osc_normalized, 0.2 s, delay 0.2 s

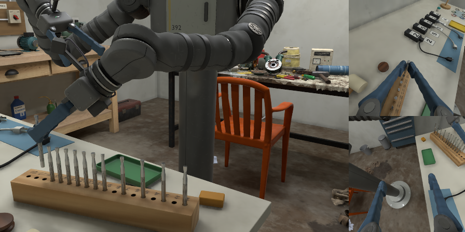R 386 -238 252, 5 75 -66, 98 -16 -12, 124. L 745 -92 149, 21 -75 -63, -96 -27 0, 6. Camera 1197 368 367, -89 -35 -30, -36 93 0

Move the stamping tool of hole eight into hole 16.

[0.000, 0.000, 0.000, 0.000, 0.000, 0.000, -1.00, 0.000, 0.000, 0.000, 0.000, 0.000, 0.000, 1.00]
